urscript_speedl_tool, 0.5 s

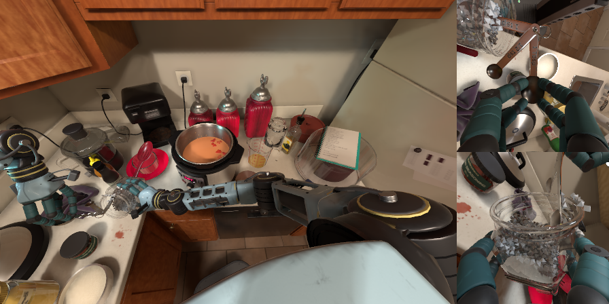R -374 558 251, -94 27 21, -14 -86 50, 104, tips 18 -59 132, 19 61 131, -19 58 132, -19 -56 131. L -479 455 147, 12 89 -43, 30 -45 -84, 13, tips 19 14 130, 19 -15 131, -19 -16 131, -19 15 131. Base. Head -25 49. Camera 679, 0 76 65, 100 0 0

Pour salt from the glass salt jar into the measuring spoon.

speedl(in_tool([0.001, 0.000, 0.000, 0.00, 0.00, 0.00]), a=5) # right
rq_move(51) # right
set_thumb([0.000, 0.000, 0.000]) # right
set_index([0.000, 0.000, 0.000]) # right
set_middle([0.000, 0.000, 0.000]) # right
set_ring([0.000, 0.000, 0.000]) # right
speedl(in_tool([-0.018, 0.036, 0.044, 0.36, 0.02, 0.03]), a=5) # left
rq_move(255) # left
set_thumb([0.000, 0.009, 0.005]) # left
set_index([0.000, -0.012, 0.008]) # left
set_middle([0.000, -0.013, 0.009]) # left
set_ring([0.000, 0.013, 0.008]) # left
set_base([0.000, 0.000, 0.000])
set_head([0.00, 0.00])
